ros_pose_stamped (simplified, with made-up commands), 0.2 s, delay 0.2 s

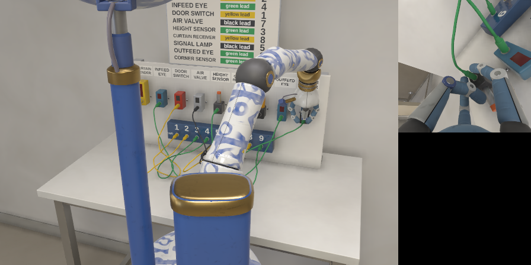R 569 -327 221, 30 -5 -95, 94 -15 30, 29, tips 0 28 100, 17 10 147, -17 9 147. Base. Camera -750 3 781, 91 2 -41, 2 -100 -2
pose: {position: {x: 0.5690, y: -0.3270, z: 0.2206}, orientation: {x: 0.752, y: 0.641, z: 0.099, w: 0.116}}
gripper: {position: 0.0286}
thumb: {thumb_x: 0.0000, thumb_y: 0.0279, thumb_z: 0.1001}
index: {index_x: 0.0169, index_y: 0.0097, index_z: 0.1467}
middle: {middle_x: -0.0172, middle_y: 0.0093, middle_z: 0.1468}
base: {forward: 0.0000, left: 0.0000, turn_left: 0.000}

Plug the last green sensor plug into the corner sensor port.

pose: {position: {x: 0.5564, y: -0.3228, z: 0.2317}, orientation: {x: 0.755, y: 0.638, z: 0.098, w: 0.117}}
gripper: {position: 0.0281}
thumb: {thumb_x: 0.0000, thumb_y: 0.0279, thumb_z: 0.1025}
index: {index_x: 0.0167, index_y: 0.0097, index_z: 0.1467}
middle: {middle_x: -0.0170, middle_y: 0.0093, middle_z: 0.1469}
